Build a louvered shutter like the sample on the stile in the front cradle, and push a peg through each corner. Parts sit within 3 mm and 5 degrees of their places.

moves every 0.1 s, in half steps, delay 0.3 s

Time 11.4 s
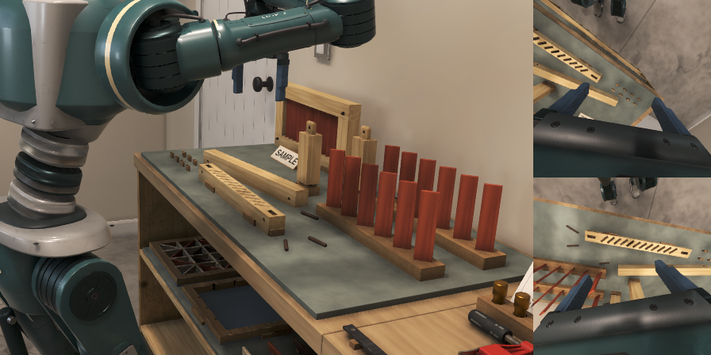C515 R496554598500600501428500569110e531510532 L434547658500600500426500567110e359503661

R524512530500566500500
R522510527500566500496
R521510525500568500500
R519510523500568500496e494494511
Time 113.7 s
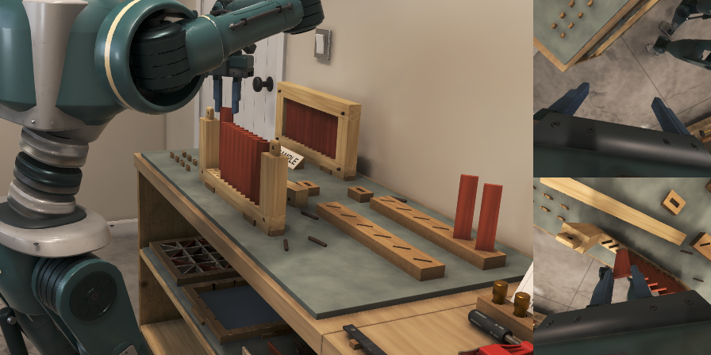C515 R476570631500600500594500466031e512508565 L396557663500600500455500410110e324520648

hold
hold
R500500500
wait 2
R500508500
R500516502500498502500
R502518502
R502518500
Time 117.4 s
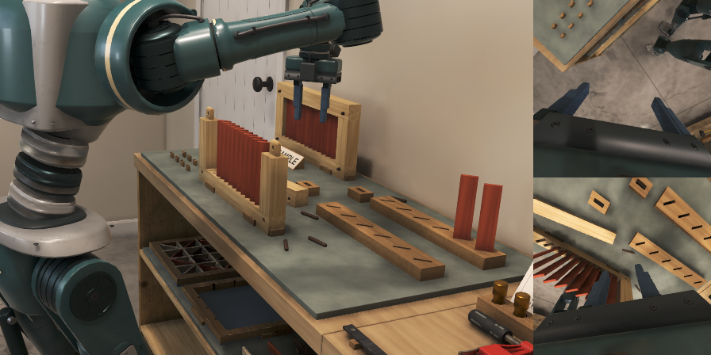C515 R528566597500600500594500466045e533510522 L396556663500600500456500410110e324520648

R587502444e502508456
R587504444
R589506442
R587506442
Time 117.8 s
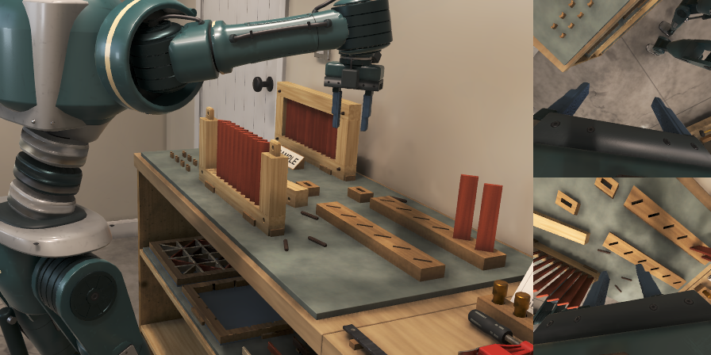C515 R548567584499600500594501466048e535512510 L396556662500600500455500410110e324520648

R587506444
R587506444
R589510442
R587512442
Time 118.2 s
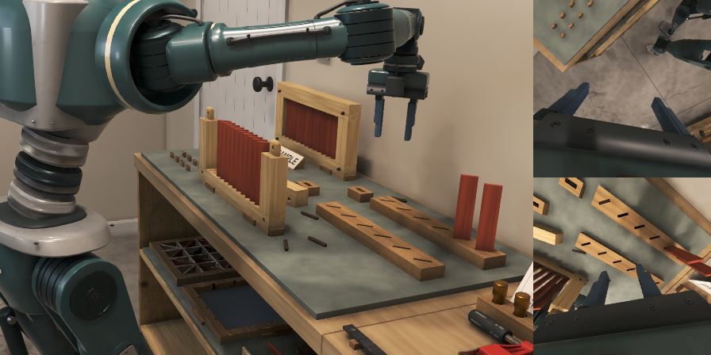C515 R568568571499600500594501466048e535515504 L396556662500600500455500410110e324520648

R587518444
R580522447
R560528462
R538528477
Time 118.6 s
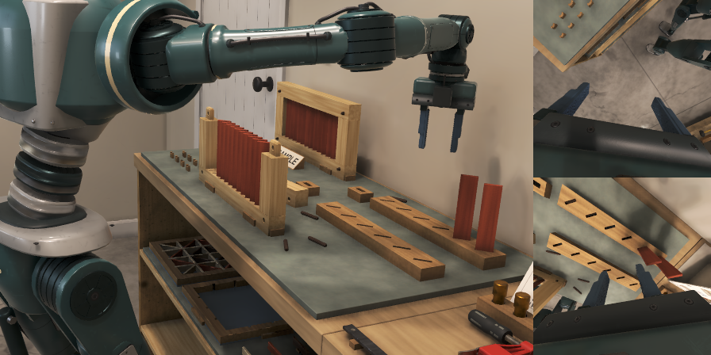C515 R587571559499600500594501465048e535517505 L396556662500600500455500410110e324520648

R518518488
hold
R500500502
hold
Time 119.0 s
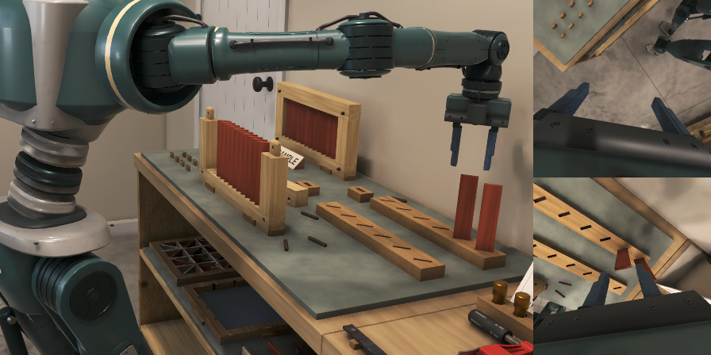C515 R597576552499600500594501465048e536520508 L396556663500600500456500410110e324520648

hold
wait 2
R500512502
R499526504500498498494
R500530502
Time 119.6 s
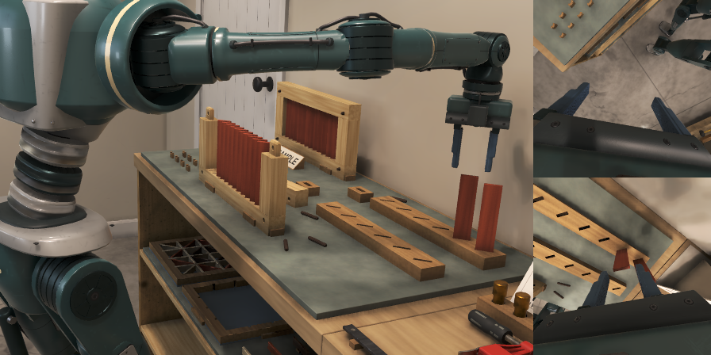C515 R597576552500600500594500466048e536520508 L396556663500600500456500410110e324520648

R500524500
R500514500
hold
hold
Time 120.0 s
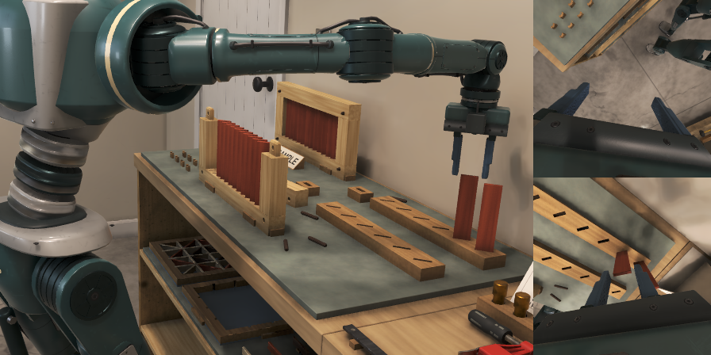C515 R597581553501600500594499466042e536522508 L396556663500600500455500410110e324520648

R500500500500500500460
R500500500500500500460
R500500500500500500460
hold
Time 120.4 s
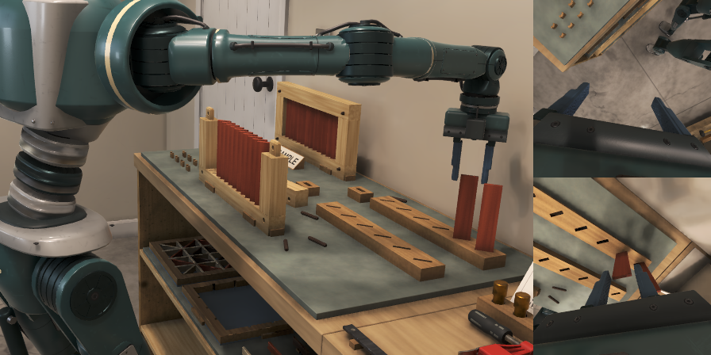C515 R597582553501600500594499466041e536523508 L396556663500600500455500410110e324520648

hold
hold
R500472500e500482502
R498444502
R488428510
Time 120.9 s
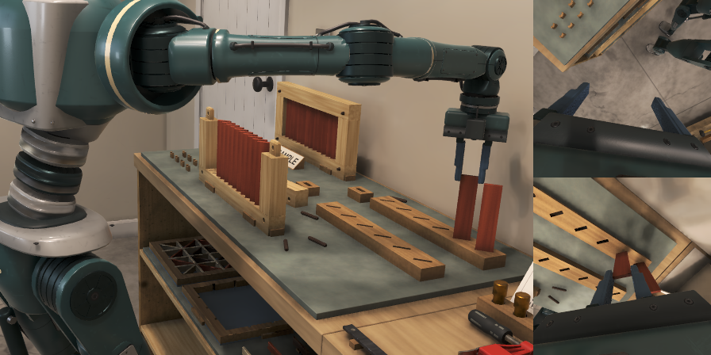C515 R597582553501600500594499466031e536523508 L396556663500600500455500410110e324520648

R475428521
R452446540
R429468559
R418482567
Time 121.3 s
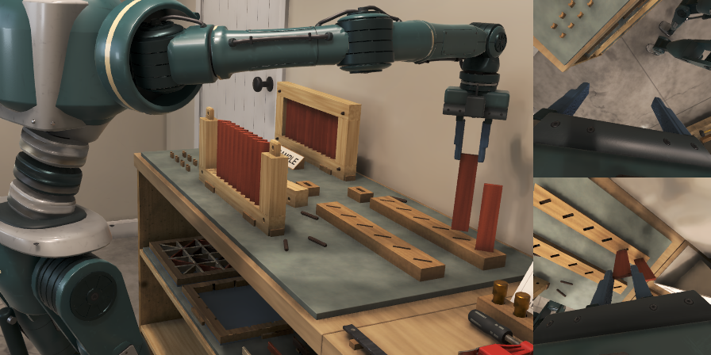C515 R594568555501600500594499466031e535516507 L396556663500600500456500410110e324520648

R418490569
R417496571e499486518
R419498573
R421498574
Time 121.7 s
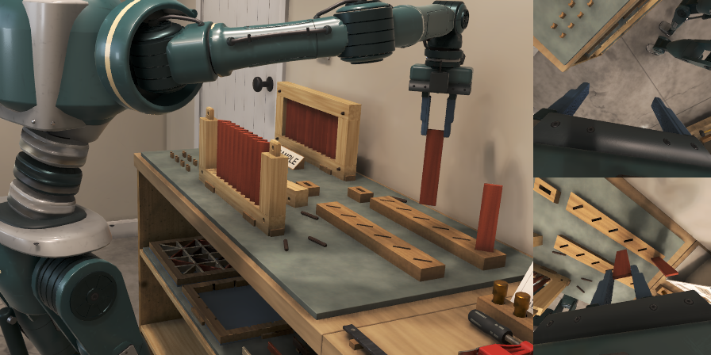C515 R577563569501600500594499466031e535514506 L396556663500600500456500410110e324520648

R421500576
R424500578
R426500578
R428502581
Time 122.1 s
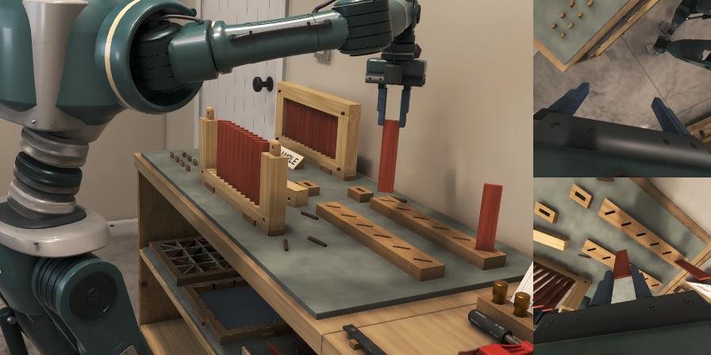C515 R559563585501600500594499466031e534511514 L396556662500600500455500410110e324520648

R430502581e486490569
R426500578502502502500e482488570
R423500576
R419500571
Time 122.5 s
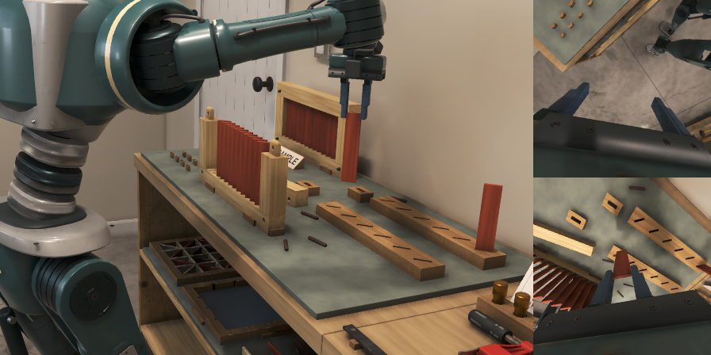C515 R542563603501600500594499466031e532509529 L396556663500600500455500410110e324520648

R414500565
R407500558
R404500549
R401500543
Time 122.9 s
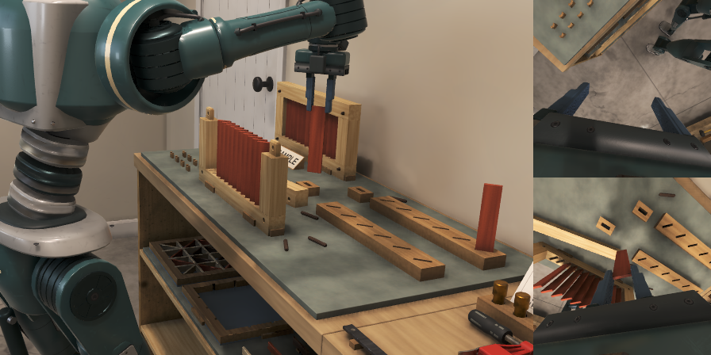C515 R524563619500600500594500465031e527508543 L396556663500600500456500410110e324520648

R400500538
R398504536
R399506532e459490549
R399512530
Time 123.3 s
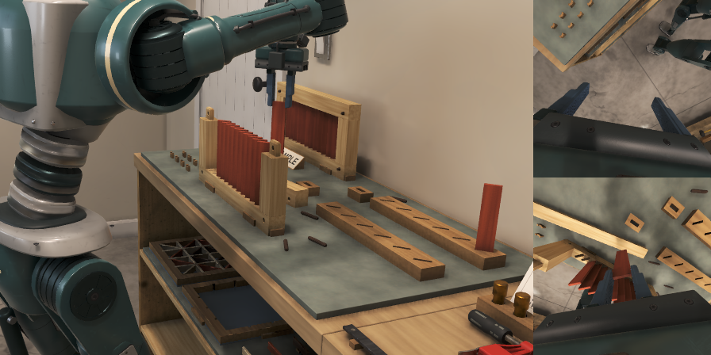C515 R502563629500600500594500466031e519507555 L396556663500600500456500410110e324520648

R403518529
R426528520
R458530512
R481520503
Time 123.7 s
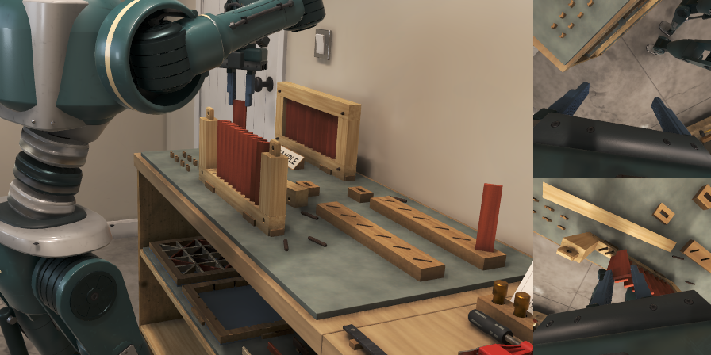C515 R479566635500600500594500466031e510506566 L396556662500600500455500410110e324520648

hold
R500500500
hold
R500500500
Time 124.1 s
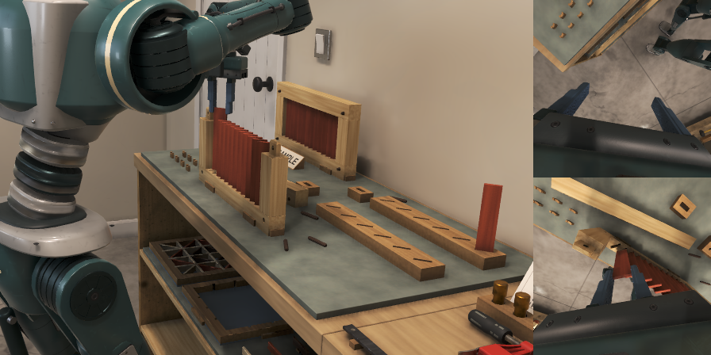C515 R473570637500600501594501466031e507508569 L396556662500600500455500410110e324520648

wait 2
R502508500498498498500
R502514502
R500516502
R500516500
R500518500
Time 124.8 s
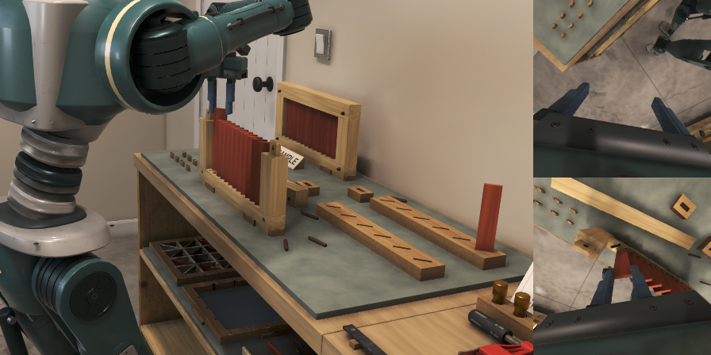C515 R473571637500600500594499466031e507509570 L396556662500600500456500410110e324520648

R500520500
R500514500
hold
hold
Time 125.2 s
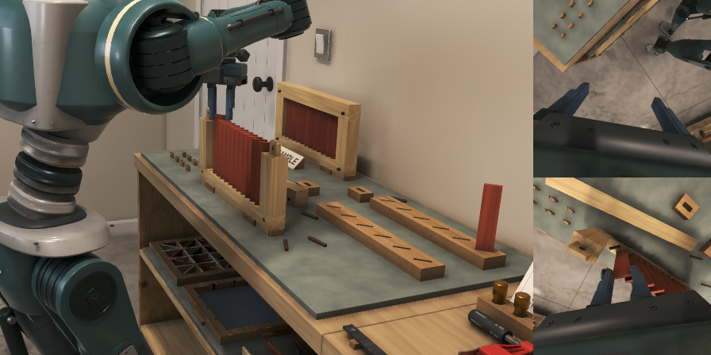C515 R473575637501600500594499466031e507511570 L396556662500600500456500410110e324520648

R500500500498500500511
hold
hold
hold
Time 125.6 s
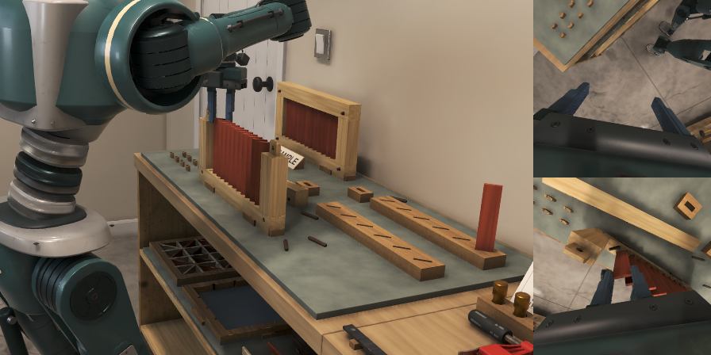C515 R473576637501600500594499466032e506511571 L396556662500600500456500410110e324520648

hold
hold
R504474499
R511450493
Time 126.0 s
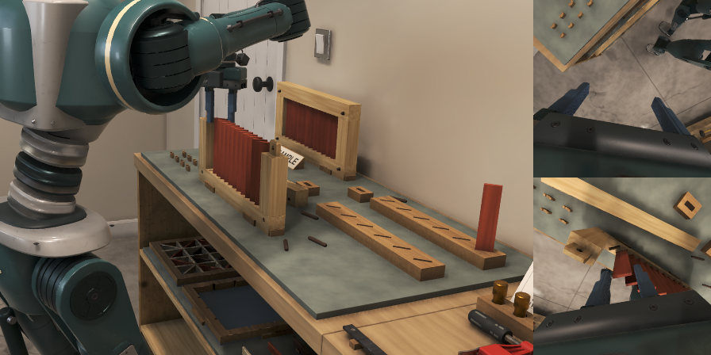C515 R473576637501600499594499466042e506511571 L396556662500600500456500410110e324520648

R538450471
R568464447
R584480435
R586490435
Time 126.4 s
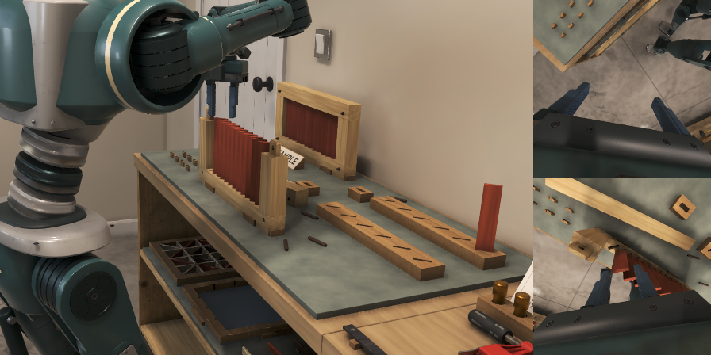C515 R475570636501600499594499466042e509507567 L396557663500600500455500410110e324520648

R586496435500500500500
R588500432500500500503
R586502431e540500417
R588502434
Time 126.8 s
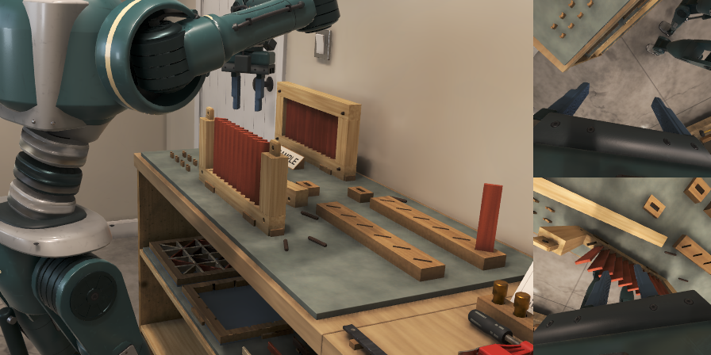C515 R494565622501600499594499466042e523506550 L396557663500600500455500410110e324520648

R586502433500500500500
R586504433
R586504433
R586506435
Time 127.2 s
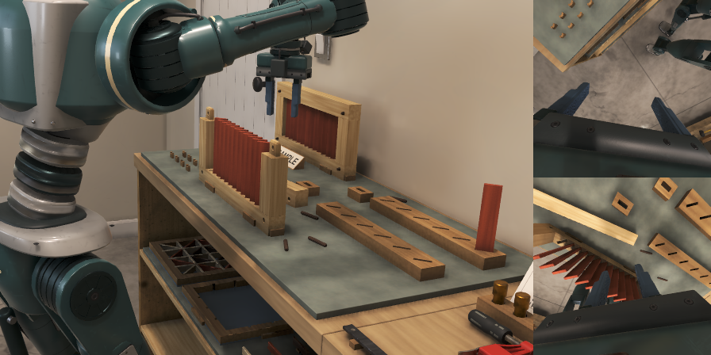C515 R514566607501600500594499466045e531507532 L396556662500600500456500410110e324520648

R586506435
R584504433500500500503e503506434
R584502433
R586500433
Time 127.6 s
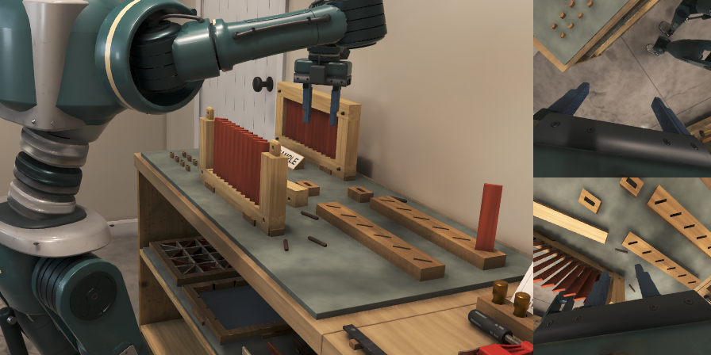C515 R533567592500600500594500467045e534511515 L396556663500600500456500410110e324520648

R586502433
R586504431
R586504431500502500500
R586504433
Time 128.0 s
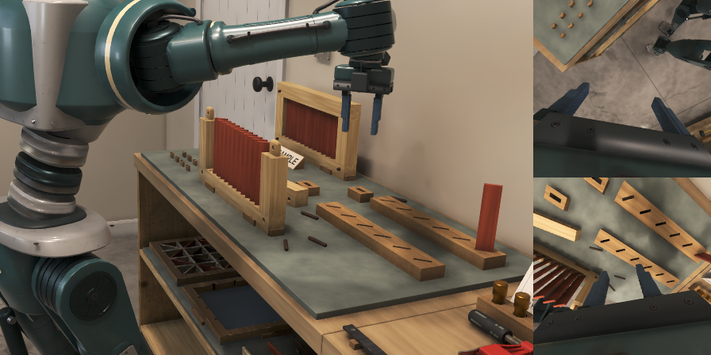C515 R552567578500600500594500467048e534513503 L396556663500600500456500410110e324520648

R586506435
R586508433e499502492
R586510433
R586510433
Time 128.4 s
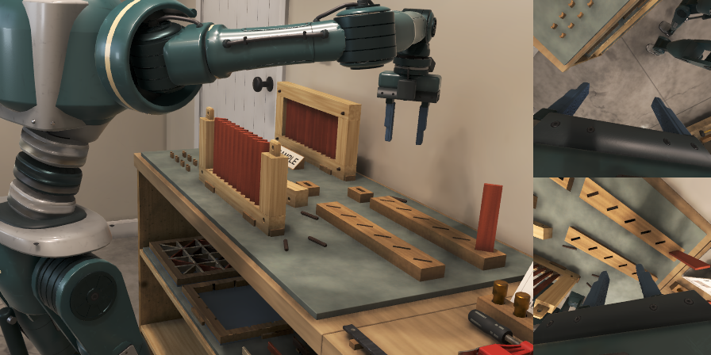C515 R572568563500600501594500466048e534516497 L396556663500600500456500410110e324520648

R584516435
R581522439
R561526454
R538526471
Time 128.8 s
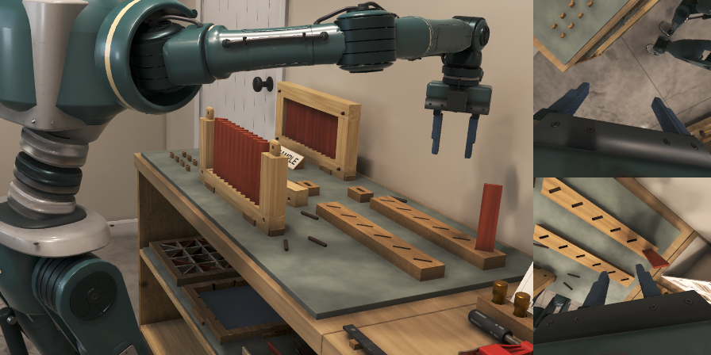C515 R591570548500600501594500466048e534517499 L396556662500600500455500410110e324520648

R520518487
R506506497
hold
hold
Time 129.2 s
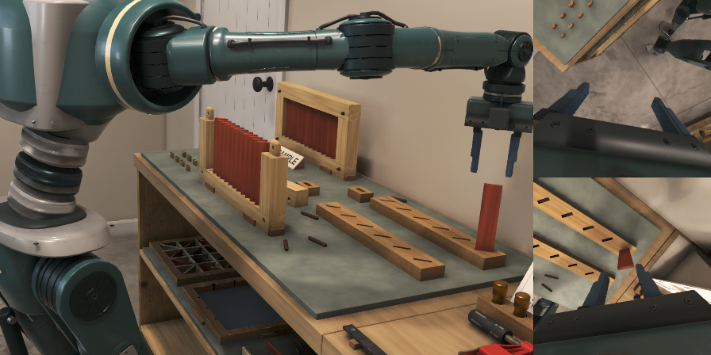C515 R603576538500600501594500466048e535520505 L396556663500600500456500410110e324520648

hold
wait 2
R500514502
R500526502500500500494
R500528502
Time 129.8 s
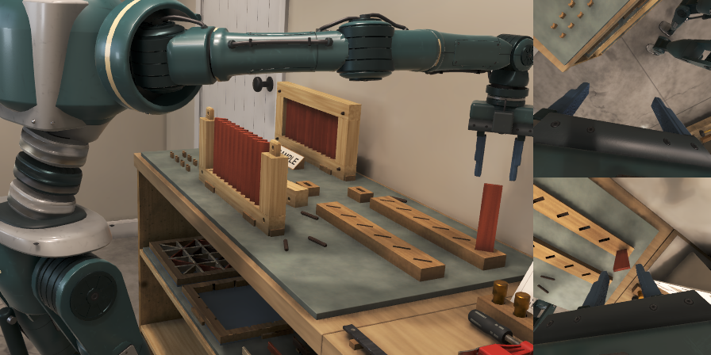C515 R603576539500600500594500466048e535520505 L396556663500600500456500410110e324520648

R500524500
R498516500
hold
hold
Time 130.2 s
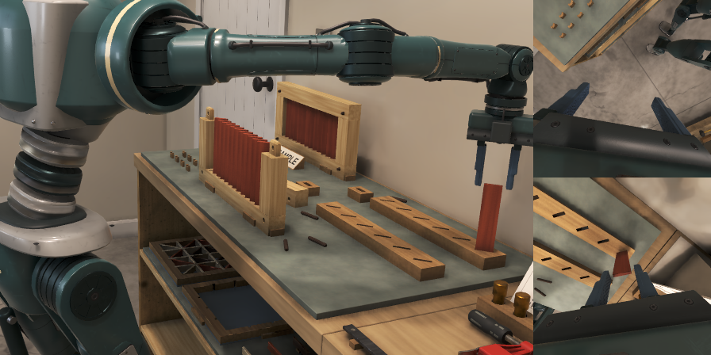C515 R603582539500600500594500466042e536523505 L396556663500600500455500410110e324520648

R500498500500500500460
R500498500500500500460
R500500500500500500462
hold
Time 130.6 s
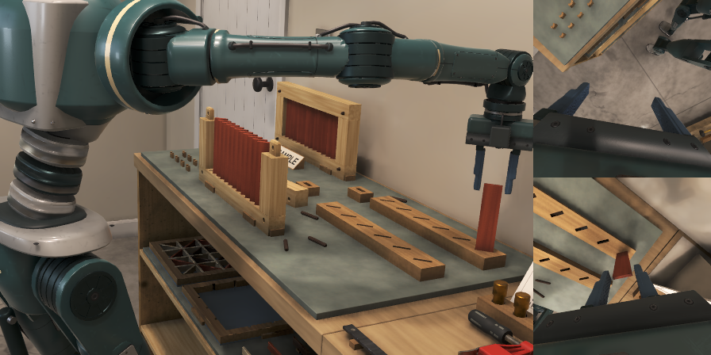C515 R603582539500600500594500466038e536523505 L396556663500600500455500410110e324520648

hold
hold
R502474500
R500446502
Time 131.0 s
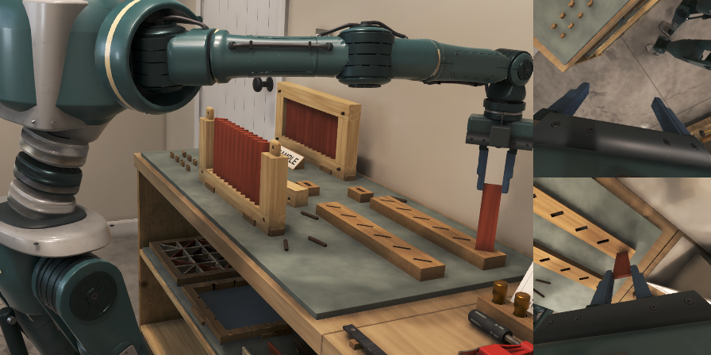C515 R603582539500600500594500466031e536523505 L396556663500600500455500410110e324520648

R491430507
R480426515
R457442536
R435462558e493476475
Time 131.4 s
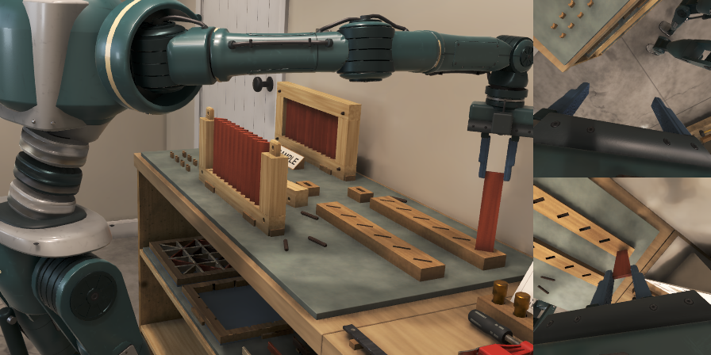C515 R602573540500600501594500466031e535519504 L396557663500600500456500410110e324520648

R423476570e495482481
R422486570e497488492
R421490574
R423494574
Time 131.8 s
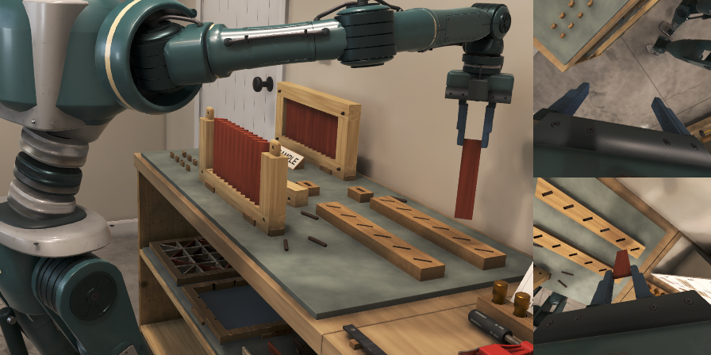C515 R590563550501600500594499466031e534514500 L396556663500600500456500410110e324520648

R423496576
R427498575
R427498577
R428500579e501486549
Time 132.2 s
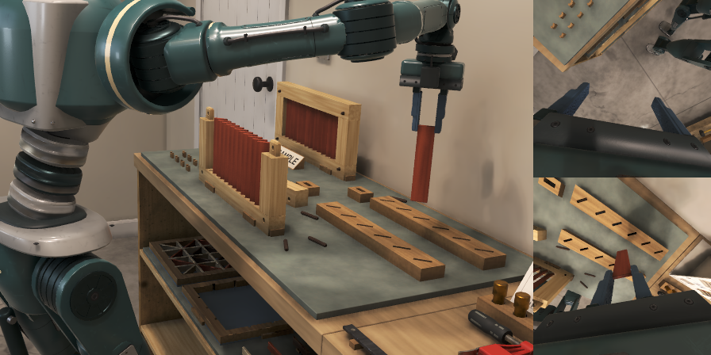C515 R572561567501600500594499466031e534512502 L396557663500600500455500410110e324520648

R430502579e499484552
R430502579
R430502581
R430502581
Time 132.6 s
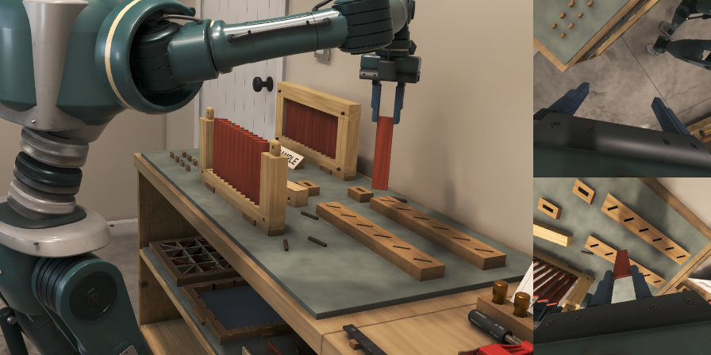C515 R556561584500600500594500466031e534510512 L396557663500600500456500410110e324520648

R430502581
R428504579
R427504577
R425504574e474488573
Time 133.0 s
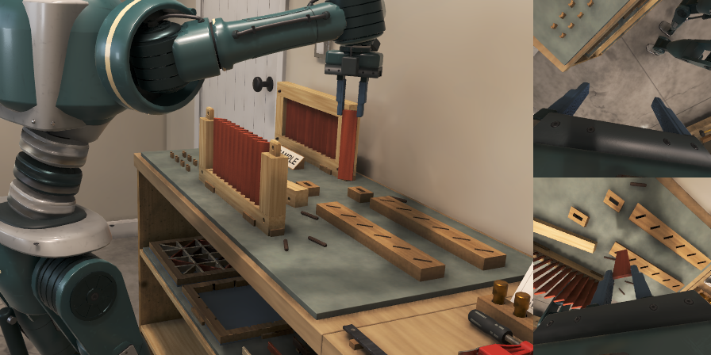C515 R540561602500600500594500466031e532508527 L396556663500600500456500410110e324520648

R423502570e472492571
R420502567500498500500e468496570
R414504563
R413502558
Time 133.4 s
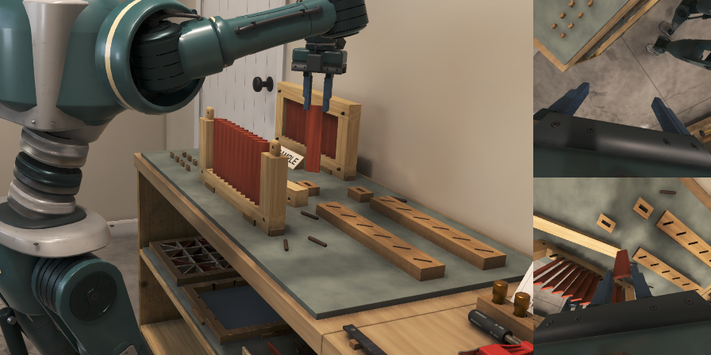C515 R523562618500600500594500466031e527507543 L396556663500600500455500410110e324520648

R410502554
R404504549
R403504543
R402506539
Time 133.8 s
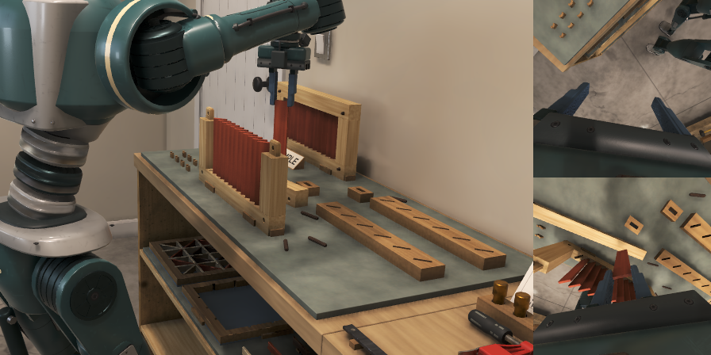C515 R503563631500600500594500467031e518506557 L396557663500600500455500410110e324520648

R402512535
R407520529
R433526519
R458530510
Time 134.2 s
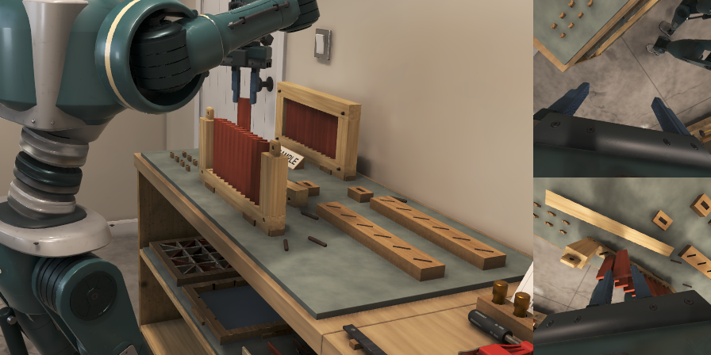C515 R481565639500600500594500467031e507507569 L396556662500600500455500410110e324520648

R483520504
R496506501
R500500500
hold
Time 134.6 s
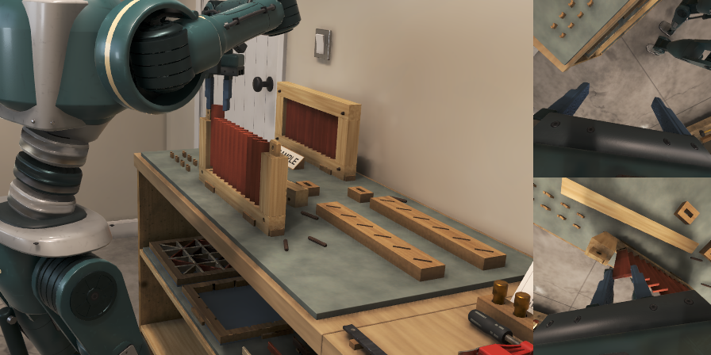C515 R471570642500600500594500467031e502509574 L396557663500600500455500410110e324520648

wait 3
R500508500
R500516500502500500500
R500518500
R500516500
R500520500
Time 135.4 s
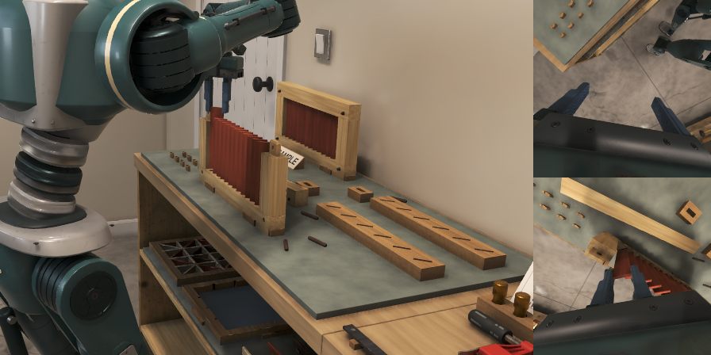C515 R471572642500600500594500467031e502510574 L396557663500600500456500410110e324520648

R500522500
R500514500
hold
hold
